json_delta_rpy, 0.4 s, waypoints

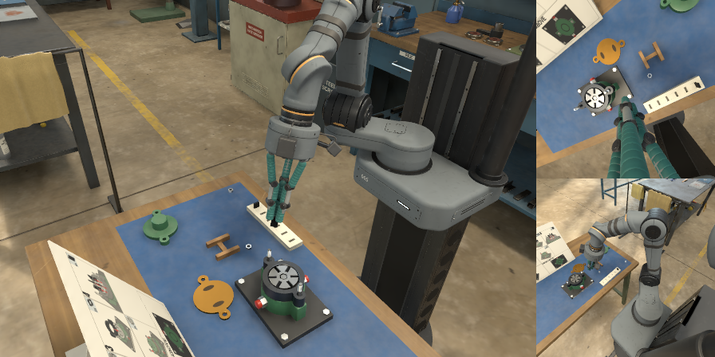R 475 27 1009, 28 13 -95, 23 -97 -6, 7. Base. Camera 863 566 1580, -46 -67 -59, -83 55 2

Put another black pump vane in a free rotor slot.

{"arm": {"position": {"x": 35.3, "y": 89.8, "z": 0.0}, "rotation": {"roll": -1.5, "pitch": 12.7, "yaw": -30.7}, "grip": 0.00}, "base": {"forward": 0.0, "left": -0.1, "turn_left": 0.0}}
